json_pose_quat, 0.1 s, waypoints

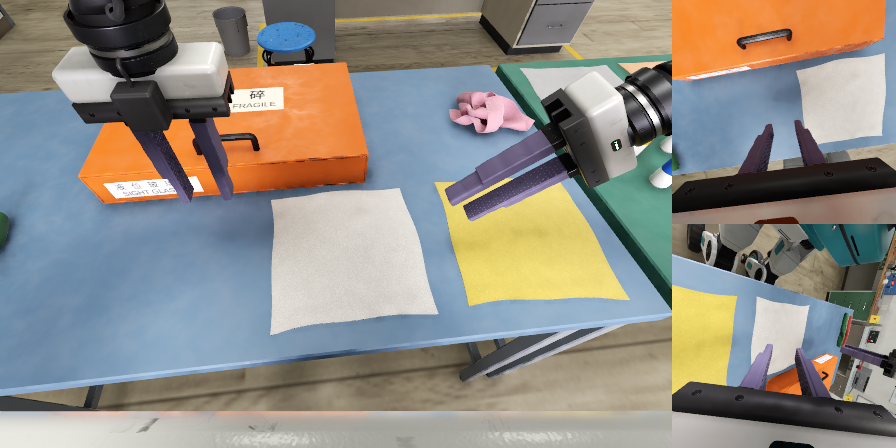R 398 -170 145, -6 71 -70, -6 70 71, 42. L 405 164 163, 0 1 -100, 9 -100 -1, 40. Base. Head 0 55. Camera 140 0 461, 58 0 -82, 0 -100 0
{"right": {"position": [0.398, -0.170, 0.145], "rotation": [0.016, 0.040, -0.922, -0.385], "gripper": 0.042}, "left": {"position": [0.405, 0.164, 0.163], "rotation": [0.003, -0.999, -0.043, 0.001], "gripper": 0.040}, "base": [0.000, 0.000, 0.000], "head": [-0.001, 0.959]}

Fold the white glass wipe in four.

{"right": {"position": [0.400, -0.170, 0.145], "rotation": [0.017, 0.040, -0.919, -0.391]}, "left": {"position": [0.407, 0.165, 0.162], "rotation": [0.010, -0.999, -0.040, 0.000], "gripper": 0.039}, "base": [-0.008, 0.000, -0.013]}
